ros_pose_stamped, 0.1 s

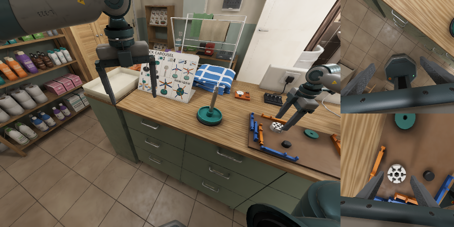R 396 -710 68, 0 0 -100, -85 52 0, 76. L 522 -17 285, 0 0 -100, 0 -100 0, 128. Base. Camera 134 -28 540, 71 -22 -67, -30 -96 0
right_pose: {position: {x: 0.3957, y: -0.7101, z: 0.0682}, orientation: {x: 0.488, y: -0.873, z: -0.002, w: 0.000}}
right_gripper: {position: 0.0762}
left_pose: {position: {x: 0.5220, y: -0.0167, z: 0.2850}, orientation: {x: -1.000, y: 0.000, z: 0.001, w: 0.001}}
left_gripper: {position: 0.1280}
base: {forward: 0.0000, left: 0.0000, turn_left: 0.000}

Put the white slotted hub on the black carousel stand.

right_pose: {position: {x: 0.3961, y: -0.7098, z: 0.0578}, orientation: {x: 0.488, y: -0.873, z: -0.002, w: 0.000}}
left_pose: {position: {x: 0.5221, y: -0.0168, z: 0.2850}, orientation: {x: -1.000, y: 0.000, z: 0.001, w: 0.001}}
